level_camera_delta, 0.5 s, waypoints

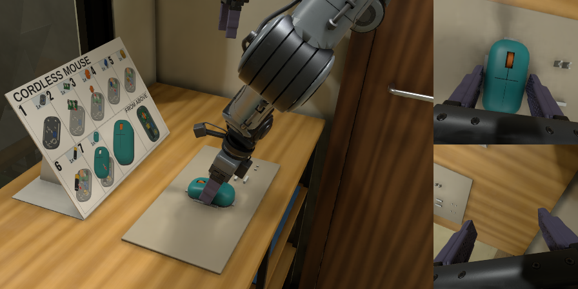R 48 360 1236, -8 99 -11, -18 9 98, 94. L 24 615 842, -33 93 14, 39 0 92, 66. Base. Camera 646, 3 51 86, 100 -5 0

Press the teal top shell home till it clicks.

R500500500500500500500 L500484500500501500500 B500500500
